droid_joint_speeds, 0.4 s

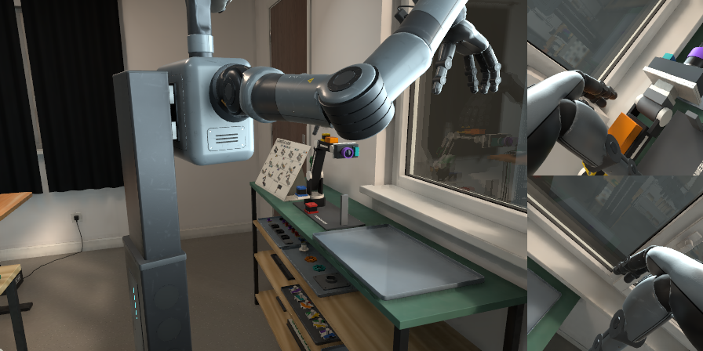R joints -1 82 41 103 -102 95 -165, 456 -441 521, 0 0 -100, 98 -18 0, 96, tips 17 -13 122, 29 106 123, 6 107 125, -18 107 121. L joints 51 57 -33 95 73 -72 1, 667 222 364, -1 2 -100, -80 60 1, 96, tips 17 13 122, 29 -106 124, 6 -107 125, -18 -107 121. Torso joints 801. Base. Camera -317 -931 515, 49 84 -21, 86 -51 -2

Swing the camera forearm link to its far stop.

[0.00, 0.00, 0.01, 0.00, 0.00, 0.00, 0.00, 0.00, 0.000, 0.000, 0.000, 0.000, 0.000, 0.000, 0.000, 0.000, 0.000, 0.000, 0.000, 0.000, -0.11, -0.02, -0.05, 0.00, -0.19, 0.12, 0.21, 0.00, 0.000, 0.000, 0.000, 0.000, 0.000, 0.000, 0.000, 0.000, 0.000, 0.000, 0.000, 0.000, 0.000, 0.000, 0.000, 0.000]
